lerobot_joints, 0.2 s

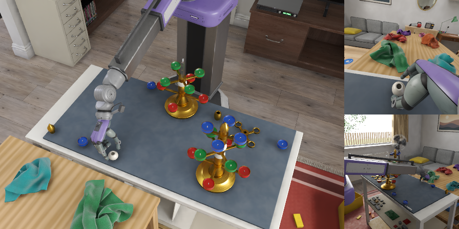R joints -6 76 278 27 -36 5, 898 167 45, 5 50 -87, 100 -9 0, 27, tips 15 15 122, 15 78 123, 7 36 86, -9 31 78, -19 32 70. Torso joints 686. Base. Camera 1427 774 1163, -56 -35 -76, -53 85 0
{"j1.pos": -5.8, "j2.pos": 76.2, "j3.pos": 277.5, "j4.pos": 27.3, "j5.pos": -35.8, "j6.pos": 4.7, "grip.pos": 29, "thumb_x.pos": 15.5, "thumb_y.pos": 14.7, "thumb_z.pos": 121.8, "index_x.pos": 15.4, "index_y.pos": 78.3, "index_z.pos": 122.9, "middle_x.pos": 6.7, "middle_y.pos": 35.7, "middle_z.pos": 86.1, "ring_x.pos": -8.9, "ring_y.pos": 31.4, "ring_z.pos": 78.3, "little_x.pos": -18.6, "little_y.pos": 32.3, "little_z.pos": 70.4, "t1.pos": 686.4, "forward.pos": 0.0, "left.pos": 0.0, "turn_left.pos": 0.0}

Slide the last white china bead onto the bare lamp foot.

{"j1.pos": -5.8, "j2.pos": 75.0, "j3.pos": 281.1, "j4.pos": 28.1, "j5.pos": -34.7, "j6.pos": 3.8, "grip.pos": 19, "thumb_x.pos": 15.5, "thumb_y.pos": 20.8, "thumb_z.pos": 121.8, "index_x.pos": 15.4, "index_y.pos": 73.3, "index_z.pos": 122.9, "middle_x.pos": 6.7, "middle_y.pos": 35.8, "middle_z.pos": 86.3, "ring_x.pos": -8.8, "ring_y.pos": 31.1, "ring_z.pos": 77.4, "little_x.pos": -18.2, "little_y.pos": 32.4, "little_z.pos": 70.8, "t1.pos": 686.5, "forward.pos": -0.1, "left.pos": 0.0, "turn_left.pos": 0.0}
